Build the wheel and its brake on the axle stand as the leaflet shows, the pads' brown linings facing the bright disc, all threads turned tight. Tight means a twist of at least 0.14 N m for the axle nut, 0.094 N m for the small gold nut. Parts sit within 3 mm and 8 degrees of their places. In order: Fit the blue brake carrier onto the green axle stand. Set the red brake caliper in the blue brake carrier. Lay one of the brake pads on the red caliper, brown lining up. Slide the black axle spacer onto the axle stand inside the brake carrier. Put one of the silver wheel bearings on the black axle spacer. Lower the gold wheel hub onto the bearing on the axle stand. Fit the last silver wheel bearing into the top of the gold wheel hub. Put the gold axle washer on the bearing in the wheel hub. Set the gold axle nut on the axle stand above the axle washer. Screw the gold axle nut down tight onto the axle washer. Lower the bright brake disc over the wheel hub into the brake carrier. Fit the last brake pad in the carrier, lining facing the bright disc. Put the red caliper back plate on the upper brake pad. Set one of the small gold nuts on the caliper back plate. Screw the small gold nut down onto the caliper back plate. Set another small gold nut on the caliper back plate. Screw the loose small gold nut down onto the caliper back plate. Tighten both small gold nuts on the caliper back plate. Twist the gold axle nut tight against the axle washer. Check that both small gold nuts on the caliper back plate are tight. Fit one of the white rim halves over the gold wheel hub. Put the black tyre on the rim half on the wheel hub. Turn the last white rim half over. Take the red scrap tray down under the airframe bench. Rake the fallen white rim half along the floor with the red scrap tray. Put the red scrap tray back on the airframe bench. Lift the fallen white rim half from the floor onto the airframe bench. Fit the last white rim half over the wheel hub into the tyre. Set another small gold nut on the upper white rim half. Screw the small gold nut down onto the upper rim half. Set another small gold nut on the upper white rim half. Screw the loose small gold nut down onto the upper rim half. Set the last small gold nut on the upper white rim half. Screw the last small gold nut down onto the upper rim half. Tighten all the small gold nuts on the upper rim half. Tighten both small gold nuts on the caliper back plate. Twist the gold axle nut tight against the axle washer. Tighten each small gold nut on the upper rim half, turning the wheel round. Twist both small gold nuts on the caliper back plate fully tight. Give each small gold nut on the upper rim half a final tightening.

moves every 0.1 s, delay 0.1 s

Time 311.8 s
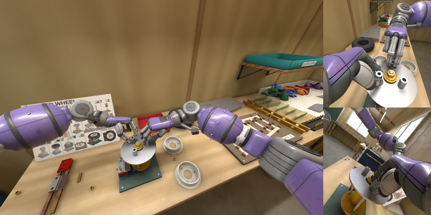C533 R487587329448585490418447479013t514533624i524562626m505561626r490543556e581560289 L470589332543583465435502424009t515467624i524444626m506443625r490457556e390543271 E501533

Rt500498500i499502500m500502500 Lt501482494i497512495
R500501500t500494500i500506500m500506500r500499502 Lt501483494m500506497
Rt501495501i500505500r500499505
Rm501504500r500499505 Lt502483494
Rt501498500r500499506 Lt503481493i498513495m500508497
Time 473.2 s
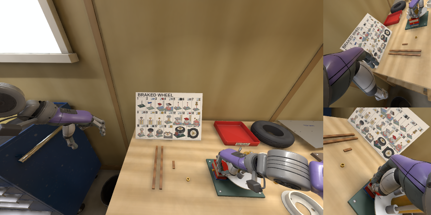C533 R564610309499600500470500595001t517539623i524551624m506560625r490542556e626539237 L436572319500600500427500432075t515498625i524408626m507408626r490460566e377539243 E501533

hold
hold
R505500503501499499500t497506498i499498499m500495498
R505500503501497499500t499501500i500499500m500499500
R505500503501493498500t500499500i500501500m500501500
R505500503500489498500t500499500i500502500m500502500
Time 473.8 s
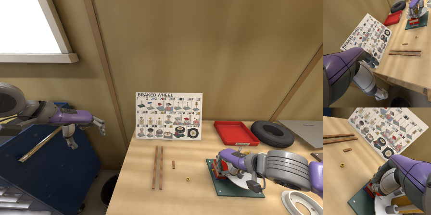C533 R564610309498600500468499595002t517538623i524551624m506560625r490542556e626539237 L436572319500600500427500432075t515498625i524408626m507408626r490460566e377539243 E501533

R505501502500479498500t499498500i500502500m500502500
R505501502500470499500t499498500i500502500m500503500
R504500502500465499500t499498499i499502499
R503501502500463499500m500499500
R502501502501461499500t500500499
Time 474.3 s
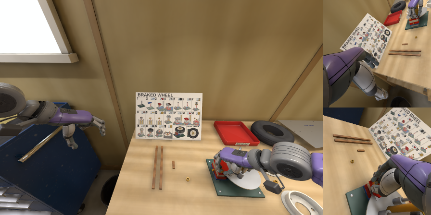C533 R565610309500600499435500576010t517535623i525557625m506564625r490542556e626538237 L436572319500600500427500432075t515498625i524408626m507408626r490460566e377539243 E501533

R502500502501460500500t500501500i499497499
R501500502500454500500i499496499e492506528
R501500502500447500500i498494499
R500500501500443500500i498493498
R500500501500441500500
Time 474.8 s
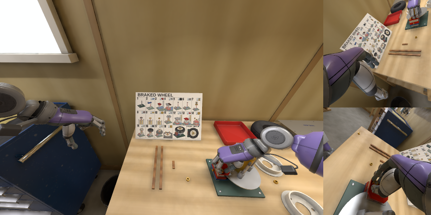C533 R565610310500600500400500509010t517536623i525560626m506562625r490542556e623541249 L436572319500600500427500432075t515498625i524408626m507408626r490460566e377539243 E501533

R500500501500442499500i499492497e475508545
R500500501500441499500
R500500501500441499500i499493498
R500500501500442500500e472501535
R500500501500442499500
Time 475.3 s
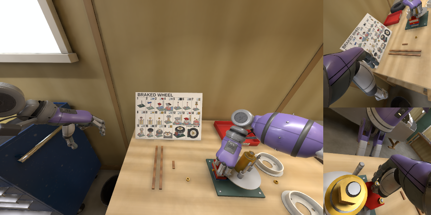C533 R565610310500600500440500420008t517536623i524555624m506562625r490542556e610546270 L436572318500600500427500432075t515498625i524408626m507408626r490460566e377539243 E501533

R499499501500443499500e477494525
R499500501500460499500i500499499
R499499501500480499500i500500499
Ri499500500
hold
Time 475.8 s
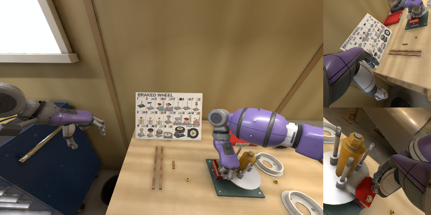C533 R565610310500600501512501401007t517535623i524553623m506562625r490542556e602545280 L436572319500600500427500432075t515498625i524408626m507408626r490460566e377539243 E501533

Ri500500501
hold
Ri501500500
hold
Ri500501499
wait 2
R500500500500502500500t498497502i500503502m500498500r500498507
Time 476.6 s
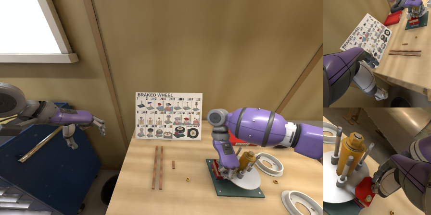C533 R565610310500600501513501401008t517536623i524555624m506562625r490542556e601545280 L436572319500600500427500432075t515498625i524408626m507408626r490460566e377539243 E501533

R500500500500503500500t498501502i500500502m500495500r500498510
R500500500500504500500t499502501i500498501
R500500500500505500500t500506500i500495500m500500499r500500504
R501501500500508500500i500495500
R501501501500514501500t500506498i499498499m500495498
